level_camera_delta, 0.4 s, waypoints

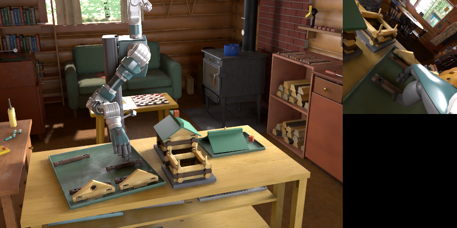R -225 755 1535, 1 100 0, 45 0 -89, 27, tips 15 26 124, 24 68 126, 6 68 125, -10 40 66, -21 39 59. Base. Camera 810, -1 34 94, 100 2 0

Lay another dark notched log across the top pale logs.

R500531499499502500501t500500500i500500500m500500500r500500500l500500500 B500500500
